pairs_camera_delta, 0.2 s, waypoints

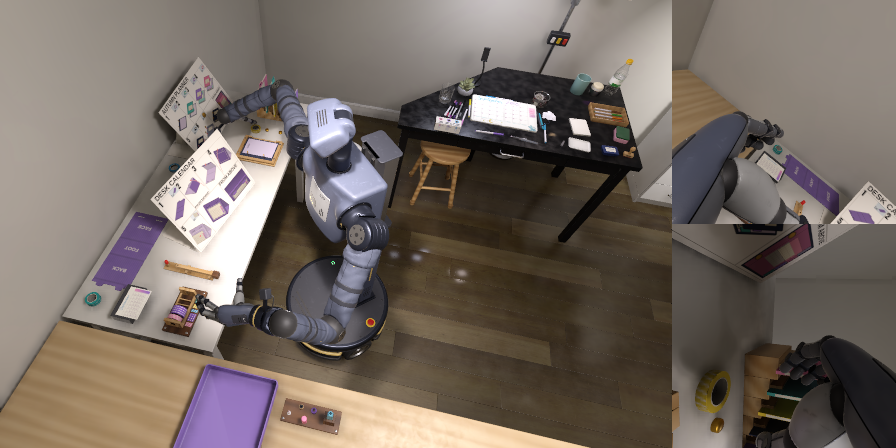R -411 -528 2057, 65 12 75, -39 -80 46, 68, tips 15 5 125, 21 88 125, 4 89 125, -13 89 122, -28 91 109. L -324 185 1176, -50 -50 71, 86 -36 35, 96, tips 15 12 123, 21 -106 124, 4 -106 125, -13 -107 122, -28 -104 102. Base. Camera 2264, 4 -58 -81

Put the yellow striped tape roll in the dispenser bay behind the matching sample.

R: position x=+4 y=+15 z=+31 rotation rx=+0.3 ry=+0.1 rz=-0.4 thumb thumb_x=+0 thumb_y=+0 thumb_z=+0 index index_x=+0 index_y=+0 index_z=+0 middle middle_x=+0 middle_y=+1 middle_z=+0 ring ring_x=+0 ring_y=+0 ring_z=+0 little little_x=+0 little_y=+0 little_z=+0 | L: position x=-1 y=+0 z=+0
